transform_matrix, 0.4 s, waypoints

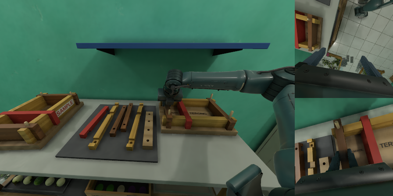R 523 -325 940, 48 -23 -85, -44 -90 0, 23. L 400 422 1156, 0 -1 -100, -94 34 0, 110. Base. Camera 113 -36 1239, 81 -34 -47, -39 -92 0
right matrix: 0.764 -0.435 0.477 0.523 -0.371 -0.900 -0.228 -0.325 0.529 -0.002 -0.849 0.940; gripper: 0.023
left matrix: -0.338 -0.941 0.001 0.400 -0.941 0.338 -0.008 0.422 0.007 -0.003 -1.000 1.156; gripper: 0.110
base: 0.000 0.000 0.000

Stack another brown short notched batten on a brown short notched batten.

right matrix: 0.764 -0.435 0.477 0.522 -0.370 -0.900 -0.229 -0.325 0.529 -0.002 -0.849 0.922; gripper: 0.000
left matrix: -0.338 -0.941 0.001 0.401 -0.941 0.338 -0.008 0.422 0.007 -0.003 -1.000 1.156
